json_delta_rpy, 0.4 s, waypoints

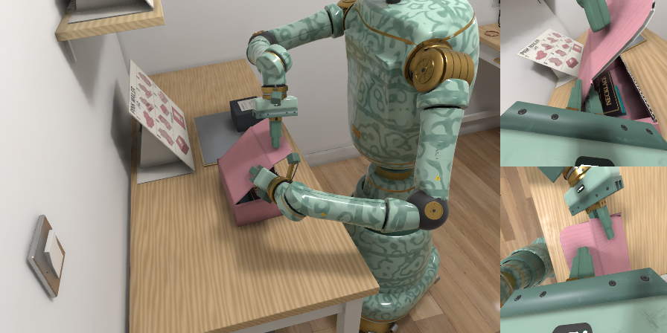R 440 112 203, 12 32 -94, 99 0 12, 0. L 506 136 136, 26 -94 -22, -66 -1 -75, 9. Base. Camera 656 1005 819, -12 -79 -60, -97 22 -9

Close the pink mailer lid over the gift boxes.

{"right": {"position": {"x": -7.2, "y": -0.1, "z": -50.1}, "rotation": {"roll": 0.9, "pitch": -15.1, "yaw": 0.2}}, "left": {"position": {"x": -0.4, "y": -1.1, "z": -2.1}, "rotation": {"roll": -0.3, "pitch": -1.3, "yaw": 0.8}, "grip": 0.00}, "base": {"forward": 0.0, "left": 0.1, "turn_left": 0.0}}
